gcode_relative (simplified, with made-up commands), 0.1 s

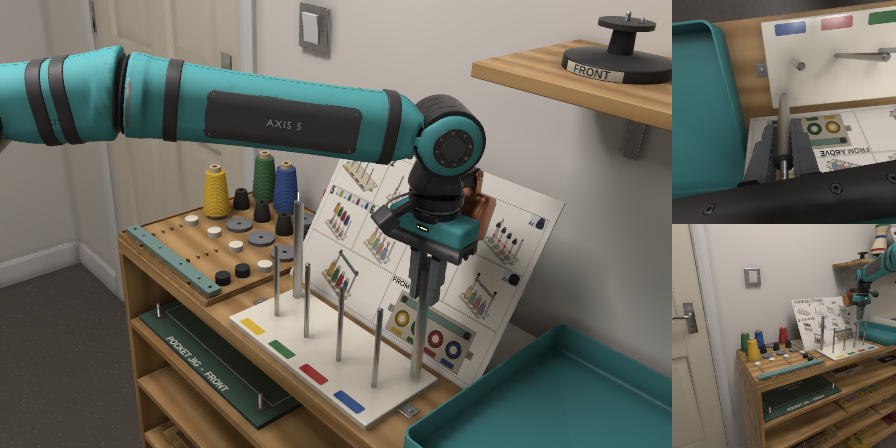R 506 -567 158, 0 0 -100, 17 99 0, 15. Camera -221 -841 648, 77 44 -46, 52 -86 4

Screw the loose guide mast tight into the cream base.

G91 G1 X0.3 Y0.4 Z0.0 A0.0 B0.0 C-11.5 S7.4
